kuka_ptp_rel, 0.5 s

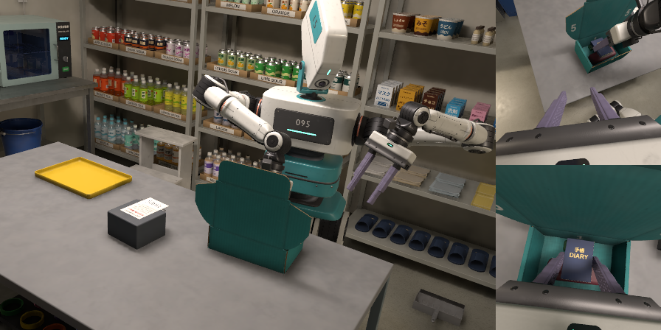R joints 113 8 -113 85 -87 69 81, 556 -7 53, 37 -3 -93, -9 -100 0, 70. L joints 138 76 -111 123 -68 75 26, 414 244 181, 35 -36 -87, -41 -89 20, 60. Torso joints 310. Base. Camera 1672 304 718, -89 -28 -37, -34 94 9

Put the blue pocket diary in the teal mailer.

R: PTP_REL {A1 0.11, A2 -0.01, A3 0.03, A4 -0.03, A5 -0.04, A6 0.06, A7 0.04}
R: GRIP(84.5)
L: PTP_REL {A1 -0.98, A2 -5.93, A3 2.25, A4 -2.33, A5 -0.07, A6 -1.67, A7 -8.47}
L: GRIP(55.5)
